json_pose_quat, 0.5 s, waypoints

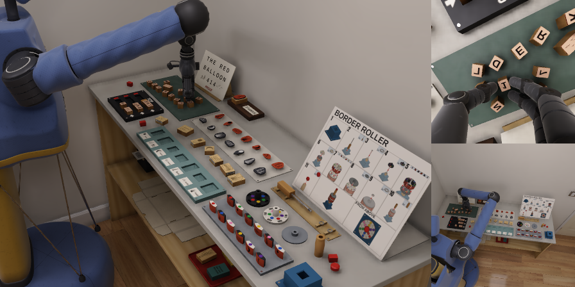R 696 96 31, 0 0 -100, 29 96 0, 22, tips 0 -23 177, 15 21 178, -15 21 178. Base. Camera 147 -1937 1065, 27 81 -52, 95 -32 0
{"arm": {"position": [0.696, 0.096, 0.031], "rotation": [0.001, 0.145, 0.989, 0.000], "gripper": 0.022, "thumb": [0.000, -0.023, 0.177], "index": [0.015, 0.021, 0.178], "middle": [-0.015, 0.021, 0.178]}, "base": [0.000, 0.000, 0.000]}

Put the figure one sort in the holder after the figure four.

{"arm": {"gripper": 0.011, "thumb": [0.000, -0.017, 0.177], "index": [0.015, 0.017, 0.178], "middle": [-0.015, 0.017, 0.178]}}
